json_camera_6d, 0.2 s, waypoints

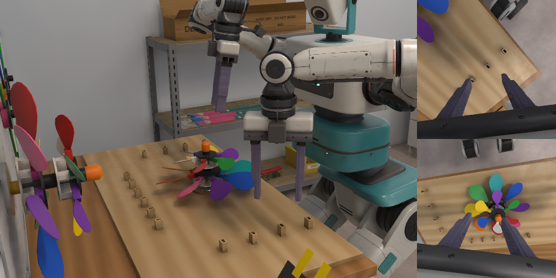R 25 -92 1203, -12 94 31, 11 32 -94, 70. L 141 109 937, 4 94 33, 98 3 -21, 70. Base. Camera 533, -4 -94 -33
{"right": {"position": [0.025, -0.092, 1.203], "rotation": [0.987, 0.078, 0.143, 0.111, 0.323, -0.940], "gripper": 0.070}, "left": {"position": [0.141, 0.109, 0.937], "rotation": [0.206, -0.328, 0.922, 0.978, 0.028, -0.209], "gripper": 0.070}, "base": [0.000, 0.000, 0.000]}

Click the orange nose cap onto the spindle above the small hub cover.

{"done": true}
